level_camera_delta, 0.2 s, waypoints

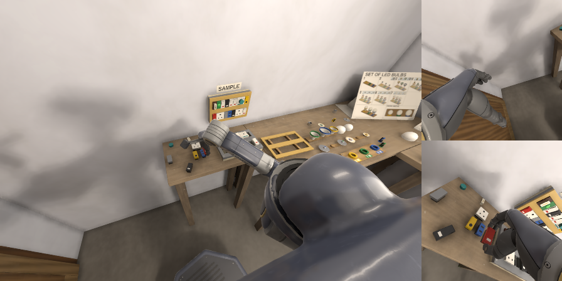R -23 496 445, 6 100 7, -33 -4 94, 39, tips 15 20 124, 24 74 125, 6 73 125, -10 42 56, -22 42 51. L -467 272 30, 0 100 0, 57 0 -82, 96, tips 15 12 123, 21 -106 124, 4 -106 125, -13 -107 122, -28 -104 102. Base. Head -35 45. Camera 587, 0 70 71, 100 0 0

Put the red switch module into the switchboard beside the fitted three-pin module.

R547498520503500497485t501518496i499490498m499491497r500500500l501500501 L500500500500500500500 B500500500
